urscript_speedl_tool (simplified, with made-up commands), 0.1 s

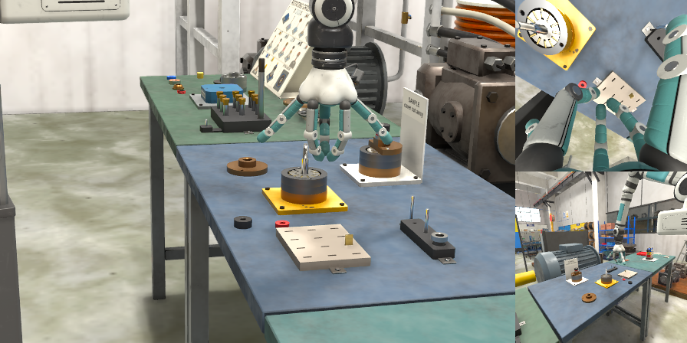R 126 397 1452, 0 100 0, -1 0 -100, 18, tips 0 -17 147, 112 -37 129, 10 14 147, -10 13 147, -111 -36 131. Base. Camera 542, 1 29 96, 100 -2 0

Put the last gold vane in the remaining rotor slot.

speedl(in_tool([0.052, 0.196, 0.098, 0.02, -0.01, -0.42]), a=5)
rq_move(227)
set_thumb([0.000, 0.000, 0.000])
set_index([0.000, 0.000, 0.000])
set_middle([0.000, 0.000, 0.000])
set_ring([0.000, 0.000, 0.000])
set_little([-0.009, -0.004, -0.010])
set_base([0.000, 0.000, 0.00])
